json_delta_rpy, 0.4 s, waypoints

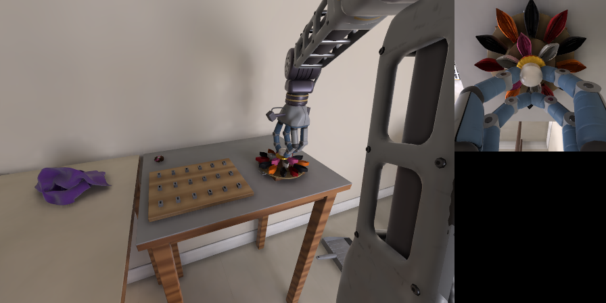R 761 -198 69, 0 -1 -100, 100 5 0, 20, tips 18 -17 146, 18 19 147, -18 6 142, -18 -5 142. Base. Head -19 28. Camera 328 160 344, 83 -29 -47, -33 -94 0

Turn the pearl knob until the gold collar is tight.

{"arm": {"position": {"x": -13.3, "y": 7.0, "z": 0.6}, "rotation": {"roll": 0.4, "pitch": -0.1, "yaw": -52.2}, "grip": 0.04, "thumb": {"thumb_x": 0.1, "thumb_y": 17.4, "thumb_z": -7.5}, "index": {"index_x": 0.0, "index_y": -26.3, "index_z": -11.3}, "middle": {"middle_x": 0.0, "middle_y": -12.3, "middle_z": -7.0}, "ring": {"ring_x": 0.0, "ring_y": 12.5, "ring_z": -6.6}}}
